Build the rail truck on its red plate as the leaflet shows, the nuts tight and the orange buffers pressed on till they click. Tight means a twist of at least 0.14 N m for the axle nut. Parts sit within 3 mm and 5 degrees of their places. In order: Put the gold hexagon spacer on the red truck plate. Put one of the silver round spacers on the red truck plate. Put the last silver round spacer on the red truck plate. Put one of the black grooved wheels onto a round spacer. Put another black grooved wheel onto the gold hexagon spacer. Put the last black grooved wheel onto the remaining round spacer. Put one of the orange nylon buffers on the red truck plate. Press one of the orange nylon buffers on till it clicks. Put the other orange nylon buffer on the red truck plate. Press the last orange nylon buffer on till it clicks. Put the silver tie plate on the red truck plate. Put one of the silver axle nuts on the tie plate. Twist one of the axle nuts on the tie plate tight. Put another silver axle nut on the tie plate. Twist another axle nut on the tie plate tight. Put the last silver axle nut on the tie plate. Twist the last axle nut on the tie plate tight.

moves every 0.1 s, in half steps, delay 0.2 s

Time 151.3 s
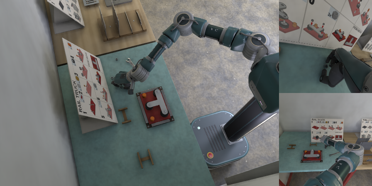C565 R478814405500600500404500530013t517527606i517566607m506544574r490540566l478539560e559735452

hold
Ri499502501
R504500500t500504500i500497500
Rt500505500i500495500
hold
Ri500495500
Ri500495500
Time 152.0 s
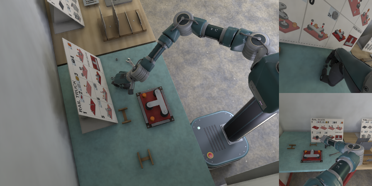C565 R478814405500600500404500530007t517532606i518563607m506544574r490540566l478539560e559735452

Rt500501500
Rt500502500i500496500
Rt501500500i500500501
Rt500501499i500498499m500500499r500500499l501500499
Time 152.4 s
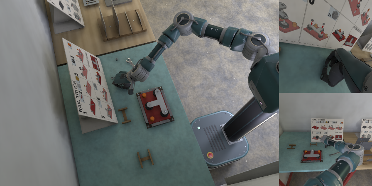C565 R478814405500600500404500530004t517533606i518559608m506544574r490540566l478539560e559735452

Rt501503498i501497498m500500497r500500497l501500497
R502502498t500503498
Rt500503499i501496499m500500497r500500497l501500497
Rm500500497r500500497l500500498
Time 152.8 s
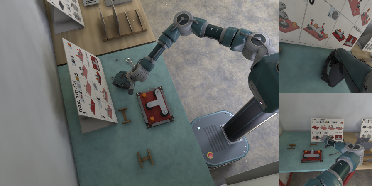C565 R478814405500600500404500530003t518534606i519558607m506544572r490540563l479539557e559735452

Rm500500497l500500498
Rm500500497r500500497l500500498
hold
Rm500500497r500501498l500501498
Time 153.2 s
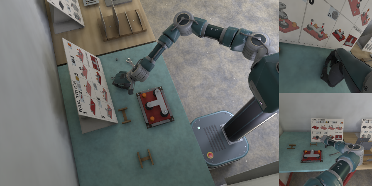C565 R478814405500600500405500530002t518534606i519558607m506544568r490540560l479539554e559735452

R502496498
R504490498
R506482496m500501499r499501499l500501499
R512468491
R523460483
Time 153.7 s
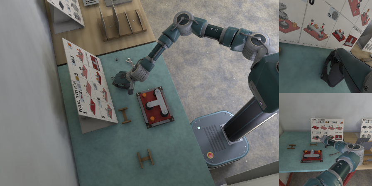C565 R479813405500600500404500529002t518534606i519558608m506544565r490541558l479540553e559734452

R542456466500498500500
R558458451500496500500
R567462443500496500500
R571466440500496500500e498484500
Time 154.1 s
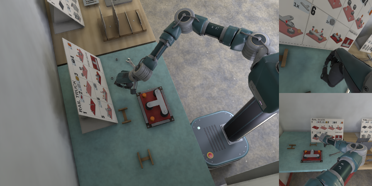C565 R485805400500600500404500529003t518534606i519558608m506545565r490541558l478541552e560732455

R571466438500496500500
R573468438500494500500
R573470438500494498500
R571474440502496498500
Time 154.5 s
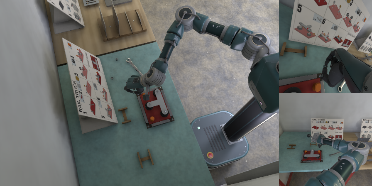C565 R499798387499600500403499526003t518534606i519558608m506545565r490541558l478541552e559729454

R565484445502496498500e485494477
R554498455500496500500
R533512472
R517520487
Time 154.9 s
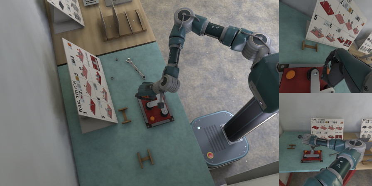C565 R513793375500600500402500522003t518534606i519558608m506545565r490541558l478541552e556729449

R506514496
hold
hold
hold
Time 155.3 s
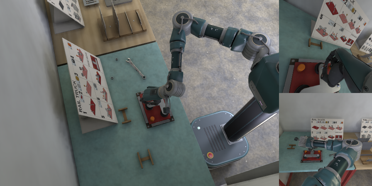C565 R516796373500600500402500522003t518534606i519558608m506545565r490541558l478541552e556730448

hold
R502502500
R502504500
R502504500
R502502498
R502502498
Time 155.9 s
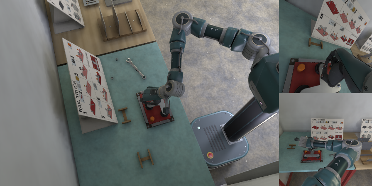C565 R516797373500600500402500522003t518534606i519558608m506545565r490541558l478541552e556731448

R502502498
R504502498
R504502498
R502504500
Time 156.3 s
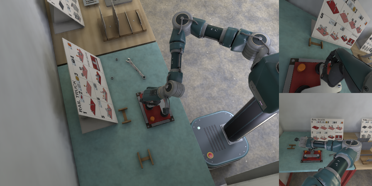C565 R516798373500600500402500522003t518534606i519558608m506545565r490541558l478541552e556731447

hold
R502502500
R502502498
R502502498
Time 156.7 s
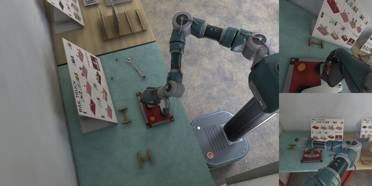C565 R516799373500600500402500522003t518534606i519558608m506545565r490541558l478541552e556731447

R502502498
R502502498
R502504498
R502498498
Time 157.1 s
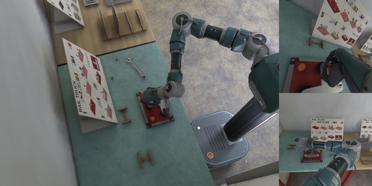C565 R516799373500600500402500522003t517534606i519558608m506545565r490541558l478541552e556732447

hold
hold
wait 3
R502500500t501503499i500495497r500501500
R502500500500506500500t501506497i501492495
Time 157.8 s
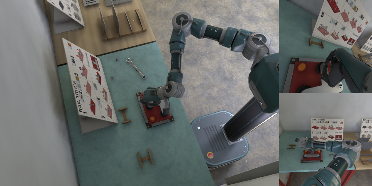C565 R516799373500600500402500522003t517534606i519558608m506545565r490541558l478541552e556732447

R504500500500524500500t501507497m500500499r500501499
R504500498500546498500t501508497i502491495l500500499
R504500498500576498500r500501498
R506500498500598500500m500500499e474526421
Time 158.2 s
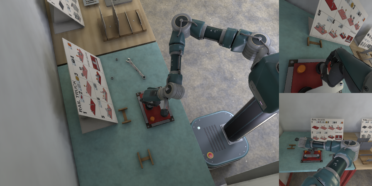C565 R516799373500600500408500538003t518534606i518558608m506545564r490542557l478541552e554733443

R506502496500608500500e472500415
R506502496500610500500e472472411
R506500496502612500500e476454417
R504500496502604498500e485454433
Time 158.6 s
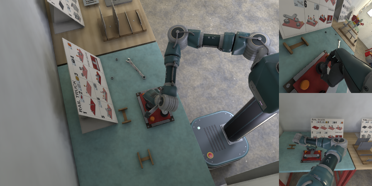C565 R517799373500600499459500591003t518534606i519557607m506545563r490543556l478541551e549733427

R504498496500566500500e492470458
R504498496500526500500
hold
hold
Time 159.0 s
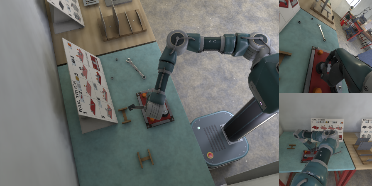C565 R517799373500600501509499600002t518534607i519557608m506545563r490543556l478541551e546727417

R502500498498500500500t500506497i501493496
Rt500502499i500497499e500486500
R502498498500494502500t500499500i500501500
R502498498500482500500t500499500
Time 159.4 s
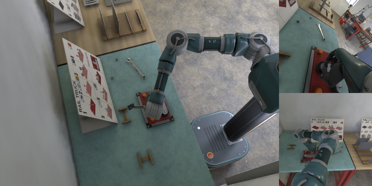C565 R517799373500600500509500600003t518534606i519558608m506545563r490543556l478541551e546726417

R502500500500446500500t500498501i500502500e501478516
R500500502500410500500t500497500i500502500
R500498500500394500500t500497500e508466550
R500498500500392500500t500499499i500502499
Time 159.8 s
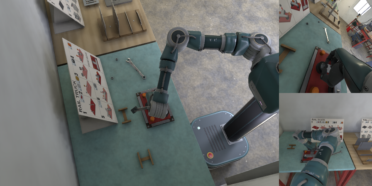C565 R517799373500600500471500596006t518532607i519561608m506545563r490543556l478541551e547721421

R500498500500390502500m500499503r500498502l500500501
R500500500500390502500i499502500m500499507r500497504l501497503
R500500500500392500500t499500500m500498507r500498506l501498505
R500498500500392500500m500500506l501499503e538484586
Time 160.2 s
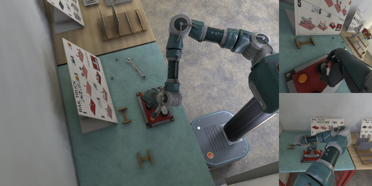C565 R516800373500600500411500545008t518530606i519563607m506544566r490541558l478540552e551716436

R500498498500392500500m500500505r500500503l500500502
R500498498500392500500r500500502l500500502e539484568
R500498498498404500500r500500502
R500498498498416500500r500500502l501500502e519470523
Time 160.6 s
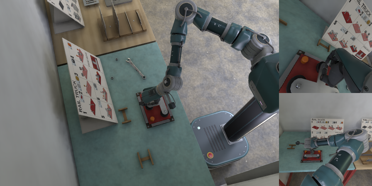C565 R516800373501600501406501467008t518530606i518563608m506543573r490540563l478539556e558713452

R500500498498426500500r500500502l501500502
R498498496498444500500r500500502
R498496498498460500500
R500496500500466500500l500500501e495478482
